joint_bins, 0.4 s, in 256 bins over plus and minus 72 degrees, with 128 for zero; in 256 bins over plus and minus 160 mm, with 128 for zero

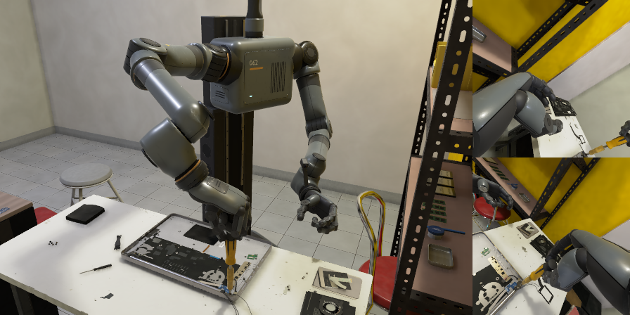R joints 70 88 -84 68 143 -55 -65, 591 -507 170, 3 4 -100, 74 68 5, 6, tips 17 30 123, 25 62 124, 6 45 63, -14 43 56. L joints 23 4 -48 81 132 21 -19, 560 -226 82, 32 -95 -4, -94 -32 9, 40, tips 16 -18 123, 26 -75 124, 6 -75 124, -13 -40 67. Torso joints 607. Camera 1070 -865 582, -73 57 -38, 61 79 1

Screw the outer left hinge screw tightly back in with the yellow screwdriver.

137 138 114 150 115 154 164 0 128 128 128 128 128 128 128 128 128 128 128 128 128 128 128 128 127 128 128 107 128 128 128 128 128 128 128 128 128 128 128 128 129
